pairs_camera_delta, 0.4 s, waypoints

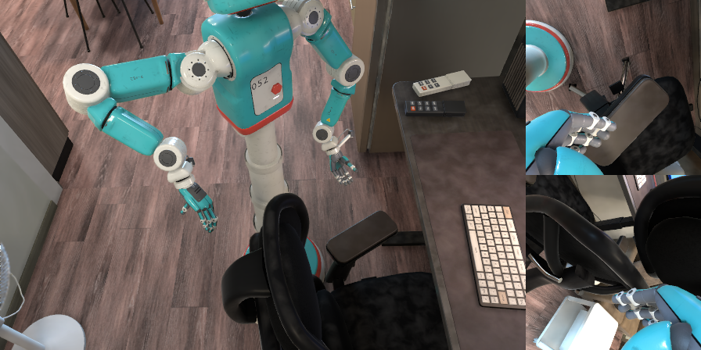R -143 96 933, -21 80 56, 90 38 -20, 63, tips 10 -8 81, 14 69 82, 3 70 83, -8 70 81, -19 68 68. L 274 1 1293, 61 71 -35, 3 -46 -89, 61, tips 10 5 82, 14 -66 83, 3 -67 83, -8 -67 80, -19 -66 69. Camera 1936, -10 -59 -80

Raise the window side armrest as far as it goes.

R: position x=+10 y=+57 z=+77 thumb thumb_x=+0 thumb_y=+0 thumb_z=+0 index index_x=+0 index_y=-1 index_z=+0 middle middle_x=+1 middle_y=+1 middle_z=+0 ring ring_x=+0 ring_y=+0 ring_z=+0 little little_x=+0 little_y=+0 little_z=+0 | L: position x=+10 y=+57 z=+77 thumb thumb_x=+0 thumb_y=+0 thumb_z=+0 index index_x=+0 index_y=+0 index_z=+0 middle middle_x=+0 middle_y=+0 middle_z=+0 little little_x=+0 little_y=+0 little_z=+0
